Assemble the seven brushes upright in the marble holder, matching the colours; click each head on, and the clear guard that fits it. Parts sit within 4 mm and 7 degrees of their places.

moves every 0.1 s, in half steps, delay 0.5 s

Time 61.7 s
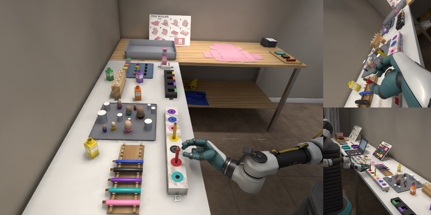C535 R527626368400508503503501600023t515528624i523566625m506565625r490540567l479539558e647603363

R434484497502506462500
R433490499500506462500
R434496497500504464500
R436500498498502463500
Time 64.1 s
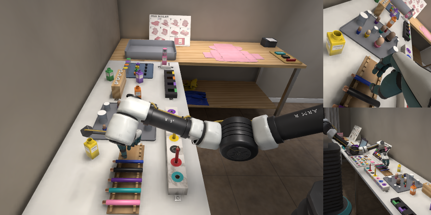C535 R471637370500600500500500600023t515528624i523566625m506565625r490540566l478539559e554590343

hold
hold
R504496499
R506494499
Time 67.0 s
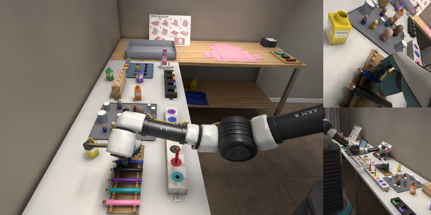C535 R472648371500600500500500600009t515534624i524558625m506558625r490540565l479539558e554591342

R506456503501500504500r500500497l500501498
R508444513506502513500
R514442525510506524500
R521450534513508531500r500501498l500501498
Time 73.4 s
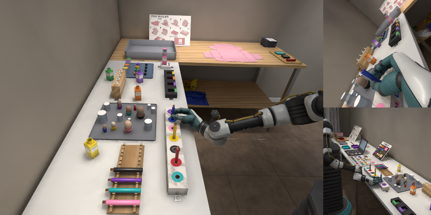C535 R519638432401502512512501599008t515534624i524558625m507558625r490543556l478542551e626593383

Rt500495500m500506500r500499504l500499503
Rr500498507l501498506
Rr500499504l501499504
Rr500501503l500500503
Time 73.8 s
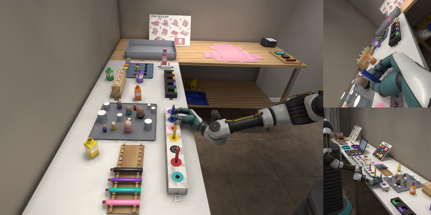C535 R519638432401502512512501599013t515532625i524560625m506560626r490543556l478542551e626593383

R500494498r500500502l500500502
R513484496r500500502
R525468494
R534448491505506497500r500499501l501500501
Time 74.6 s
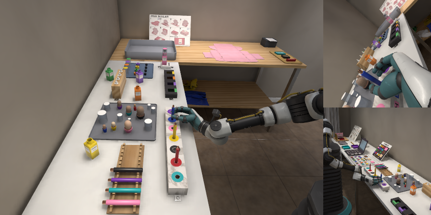C535 R522635431401502512512501599026t515526625i524567625m507567626r490541565l478539559e628589386

R454450448508518473500
R447462451504514472500
R445472453502510472500
R443480452500508472500
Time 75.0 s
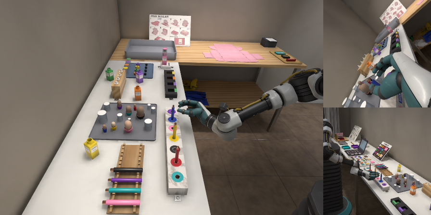C535 R525622426403510523523492597026t515526625i524567625m507567626r490540566l479539560e627572396

R443486450499508471500
R443492448497506471500
R442496448495504469500
R438500445493502467500
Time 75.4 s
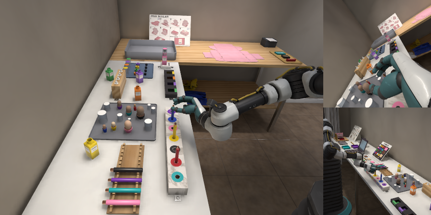C535 R516615417410528534530483594026t515526625i524567625m507567626r490540566l479539560e621576395

R437504441491500466500
R439508440490498464500
R445508440488498464500
R447510441486496463500
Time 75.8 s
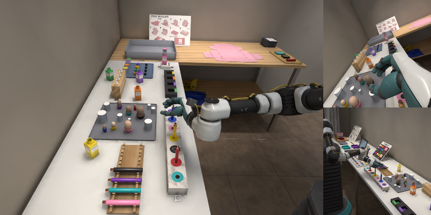C535 R504614407420546538531479593026t515526625i524567625m507567626r490540566l479539560e612592385

R450510443486494463500
R454512444486494463500
R458512445486494463500
R460514445485494465500
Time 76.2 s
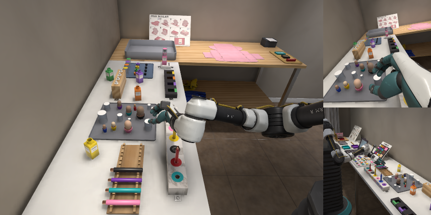C535 R492617395434567533525478594026t515526625i524567625m507567626r490540566l479539560e596603370

R462514445485492465500
R464516446485492465500
R466518448485492465500
R468522446485492465500
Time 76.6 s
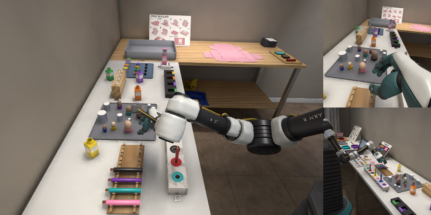C535 R483621383453585523517483597026t515526625i524567625m507567626r490540566l479539560e580605357

R472528447485490467500
R477536452487492469500
R484544461490492476500
R492544474494496485500
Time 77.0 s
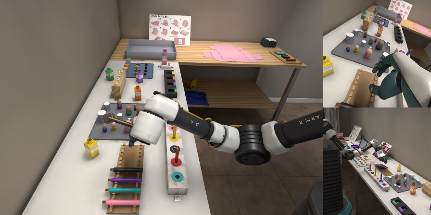C535 R476625372475596512508490599026t515526625i524567625m507567626r490540566l479539560e566601346

R498536488497498493500
R501518496
R502504498
hold
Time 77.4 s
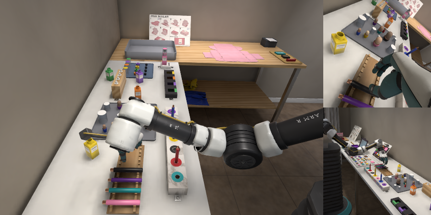C535 R472633362497600502501498600026t515526625i524567625m507567626r490540566l479539560e555594339

R502496498500500500500
hold
hold
R504516499
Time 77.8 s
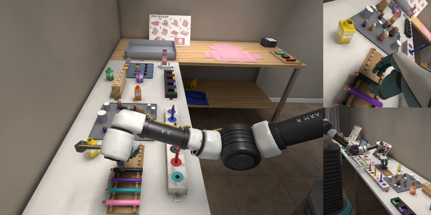C535 R471639360500600500500500600026t515526625i524567625m507567626r490540566l479539560e554593337

R504536501
R504540499
R502530498
R502516498
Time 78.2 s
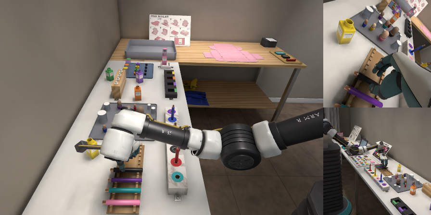C535 R471639360500600500500500600026t515526625i524567625m507567626r490540566l479539560e554593337

hold
hold
hold
hold
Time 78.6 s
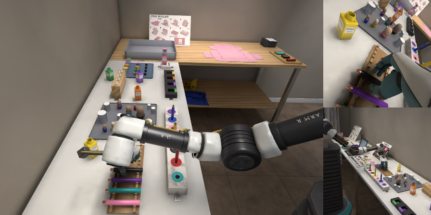C535 R472647361500600500500500600026t515526625i524567625m507567626r490540566l479539560e554593337

R504496499
hold
R504496499
R504496499
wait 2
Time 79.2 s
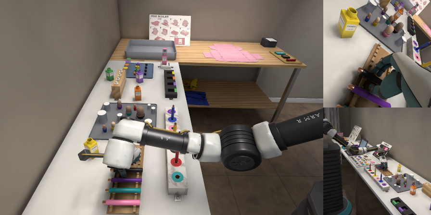C535 R472647361500600500500500600026t515526625i524567625m507567626r490540566l479539560e554593337

hold
Rt500506500i500495500m500494500
hold
Rt500506500i500494500m500494500
Rt500505500i500494500m500494500
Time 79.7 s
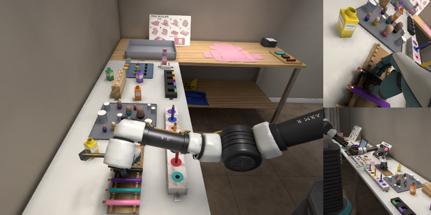C535 R472647361500600500500500600026t515526625i524567625m507567626r490540566l479539560e555594337

Rt500500499i500494500m500499500
Rt500503499i499498499m500498499
Rt500508498i499498499m499496498r500500499l500500499
Rt501513497i499497499m499495498r500500497l500500497
R502490498t501511497i499496499l501500497
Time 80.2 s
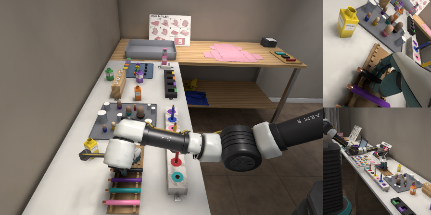C535 R472647361500600500500500600015t515531625i524561626m507561626r490540566l479539560e555594337

R502482498i499495498m500494497r500500497
R502474498i499494498r500500497l501501497
R502468498
R506456501501500504500m500495498r500500497l500500498
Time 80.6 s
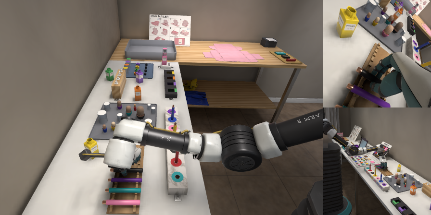C535 R472647361500600500500500600013t515532624i524560626m506560626r490540565l479539558e555594337

R512444504502502511500r500501497l500500498
R521440507505504521500
R528444513507506530500
R536454514508506536500r500501498l500501498
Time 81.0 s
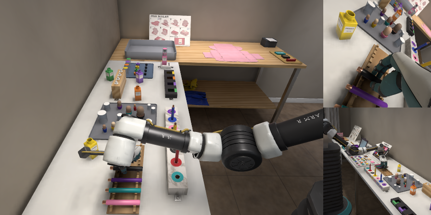C535 R472643361500600500500500600013t515532624i523560626m506560625r490540561l479540555e555594337

R538460514508506538500
R540466515508506538500
R540468515508506538500r499501499l500501499
R542472515508506538500
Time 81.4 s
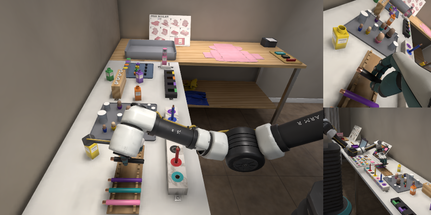C535 R475633363486599503502497600013t515532624i524560626m507560625r490541558l479540553e562600341

R544474515508506538500
R546474516508504538500
R546476516508504540500
R546478516506502539500
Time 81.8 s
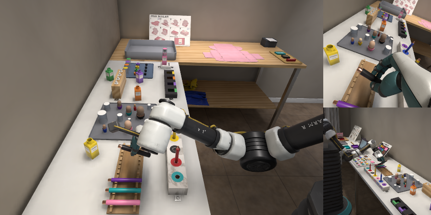C535 R482625367461591510508493599013t515532624i524560626m507560625r490542556l478541551e576607348

R548478516506502539500
R548480518506500539500
R547482520504498539500
R547486520502498539500
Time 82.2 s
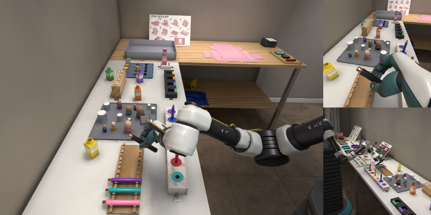C535 R489621370440579515513491599013t515532624i524560626m507560625r490542556l478542551e588610354

R550492518502496539500
R548498518502496539500
R548504518500494538500
R548512518498492538500
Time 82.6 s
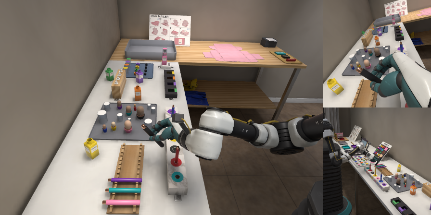C535 R499616374419556518516492598013t515532624i524560626m507560625r490542556l478542551e608608367

R548518518496490540500
R544526519496490538500
R540536519497492532500
R530542513498494524500
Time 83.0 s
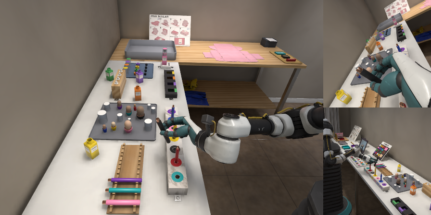C535 R509615379406531515514496599013t515532624i524560626m507560625r490542556l478542551e623600377

R517542505498496514500
R508530499
R502514498
R498502498500500500500
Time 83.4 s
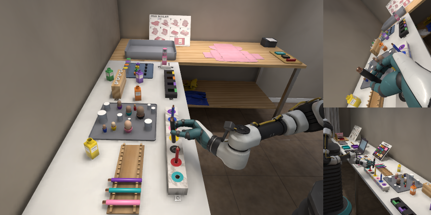C535 R517619383400506508508501600013t515532624i524560626m507560625r490542556l478542551e635597377

R498498500
hold
hold
R496502499502500500500
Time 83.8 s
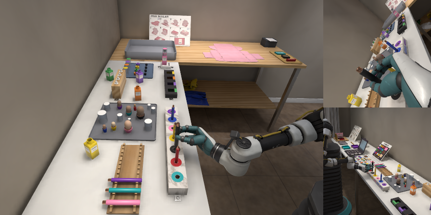C535 R520626383400500506506503600013t515532624i524560626m507560625r490542556l478542551e639601371

R494508501504500503500
R494514499
R496516497
R498516498
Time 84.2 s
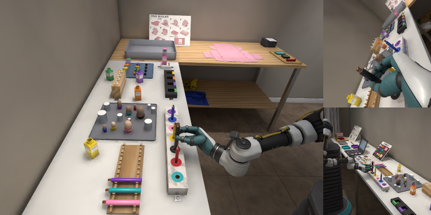C535 R520626384400500506506503600013t515532624i524560626m507560625r490542556l478542551e639601371

R498516498
hold
hold
hold
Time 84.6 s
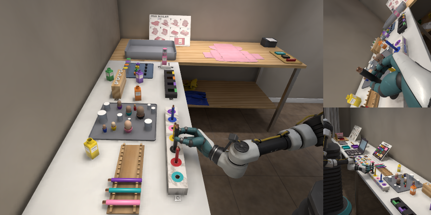C535 R519629384400499506506501600013t515532624i524560626m507560625r490542556l478542551e639603368

hold
hold
R496500499
hold
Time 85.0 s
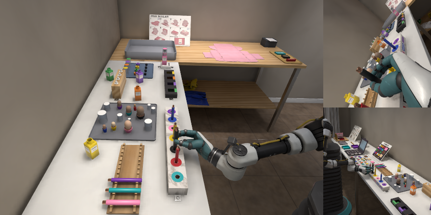C535 R519631384400499506506501600013t515532624i524560626m507560625r490542556l478542551e639605366

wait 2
R498504498
R498514498
R498520498
R498522498
R500522498
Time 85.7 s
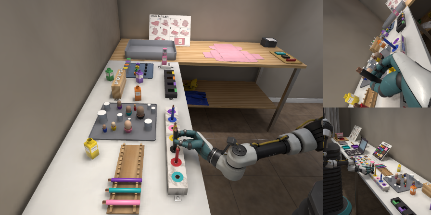C535 R519631384400499506506501600013t515532624i524560626m507560625r490542556l478542551e638605365

R498518498
hold
R498506498
hold
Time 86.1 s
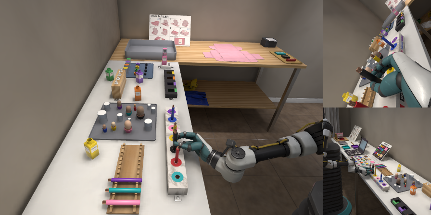C535 R519635384400499506506501600013t515532624i524560626m507560625r490542556l478542551e638607363

hold
hold
Rt500505499i500497499m500498499
Rt501500500i500499500m500499500
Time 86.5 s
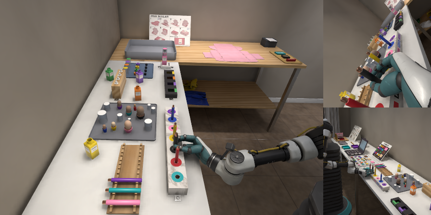C535 R519638384400499506506501600013t515532624i524560626m507560625r489542556l478542551e638608360

Rt500498500i500502500m500502500
Rt500496500i500505500m500504500
Rt500494500i500508500m500508500r500499502l500499501
Rt500496500i500506500m500506500r500498507l501498505
Rt500499500i500503500m500503500l500499504
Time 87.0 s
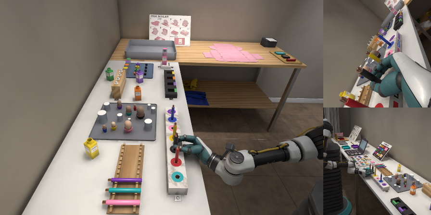C535 R519638384400499506506501600013t515532625i524560626m507560626r490542556l478542551e638609360

Rr501499506l501498504
R502490498i500499500r501500506l501499504
R514476498r500500507l501499504
R529458497501502496500r500501505l500500502
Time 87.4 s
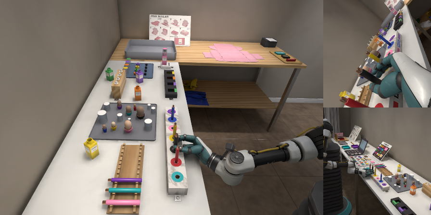C535 R519638384400499506506501600025t515526625i524566626m507566626r490541557l478541551e638609360

R538438490504508490500r500501501l500500501
R529426480505512481500r500500499
R511424471504516472500r500500498l500500501
R488432464503516466500
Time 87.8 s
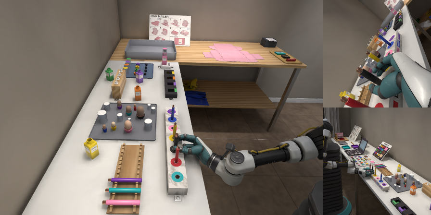C535 R520637384400499506506501600026t515526625i524567626m507568626r491539565l479539557e639607362

R468446462502514462500
R453460464500510460500
R443472466500506460500
R438484468498504459500
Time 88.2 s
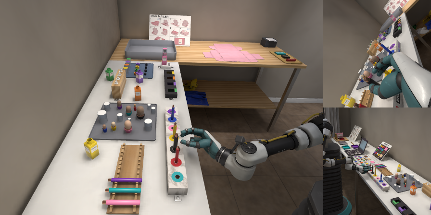C535 R527625382401508512512498599026t515526625i524567626m507568626r490540568l479539559e642598373

R434492469496502459500
R432498471494500461500
R429502472494500461500
R429506472492498460500
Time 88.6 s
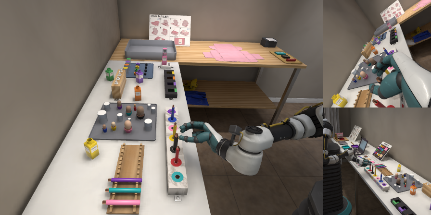C535 R521616375408534521520493598026t515526625i524567626m507568626r490540566l479539560e629602373

R431508473492496460500
R433508473492496460500
R435510473492496460500
R438512472492496460500
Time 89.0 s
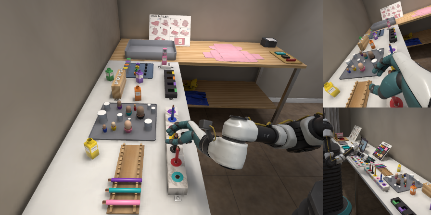C535 R508616369422559521519490598026t515526625i524567626m507568626r490540566l479539560e610612361

R440514472492494460500
R442516472490494462500
R444518473490494462500
R448522471492492462500
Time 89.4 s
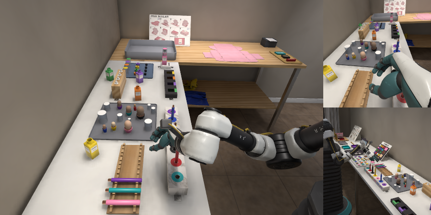C535 R494619364442580516514491599026t515526625i524567626m507568626r490540566l479539560e589613349

R450526470492492462500
R458532471492492464500
R466542474493492468500
R477548480496494477500
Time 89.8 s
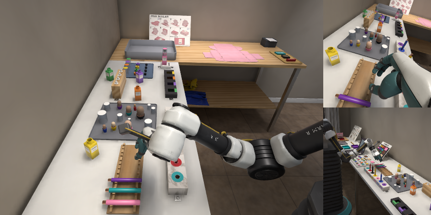C535 R482624358466594508508494599026t515526625i524567626m507568626r490540566l479539560e571607339

R490544488498498488500
R499528496
R502512498
hold
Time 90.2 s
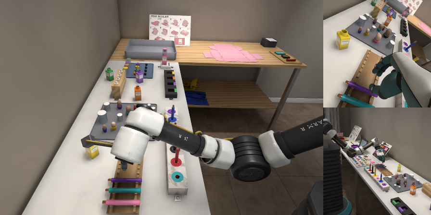C535 R473631352492600502502498600026t515526625i524567626m507568626r490540566l479539560e556596333

hold
hold
hold
hold
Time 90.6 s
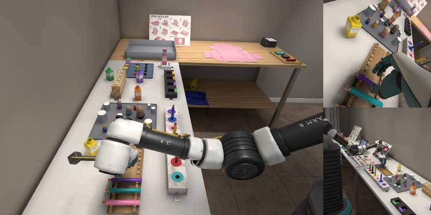C535 R471639351500600500500500600026t515526625i524567626m507568626r490540566l479539560e553593331

hold
R504494499
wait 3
R505510497
R507522497500498500500
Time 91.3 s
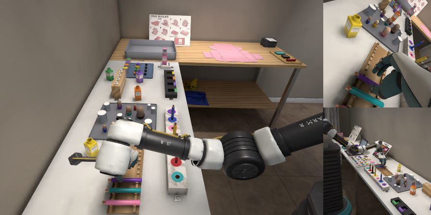C535 R471639351500600500500500600026t515526625i524567626m507568626r490540566l479539560e553594331

R507530495
R503528496
R503524496
R502516498
R502508498
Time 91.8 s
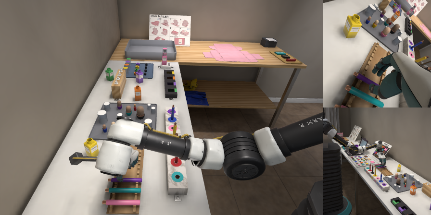C535 R472641350500600500500500600026t515526625i524567626m507568626r490540566l479539560e554594331

R502500498500500500500
hold
R502496498
hold
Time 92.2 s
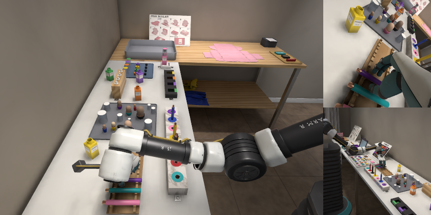C535 R472646350500600500499500600026t515526625i524567626m507568626r490540566l479539560e554595331

Rt500506500i500494500m500494500
hold
Rt500506500i500494500m500494500
Rt500505500i500494500m500494500
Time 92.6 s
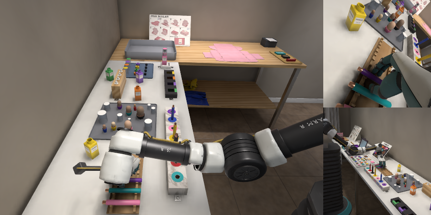C535 R472648350500600500499500600026t515526625i524567626m507568626r490540566l479539560e554595331

Rt500505500i500497500m500494500
Ri500499499m500499499
Rt500505498i499496498m499497498r500500499l500500499
Rt501509497i499493498m499495497r500500497l501500498
